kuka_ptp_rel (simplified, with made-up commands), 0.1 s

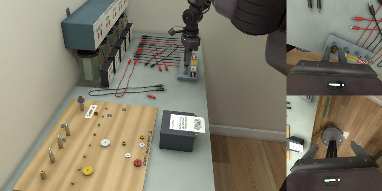R joints 157 23 -123 137 -43 40 -156, 300 -69 323, 0 0 -100, 0 -100 0, 110. L joints 97 14 -126 72 -59 17 -130, 564 113 91, 0 0 -100, 98 -17 0, 24. Torso joints 831. Base. Camera -377 631 635, 78 -25 -58, -30 -95 1

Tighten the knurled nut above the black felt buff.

L: PTP_REL {A1 -1.03, A2 0.59, A3 1.97, A4 -0.45, A5 -1.59, A6 -1.20, A7 7.54}
L: GRIP(22.5)
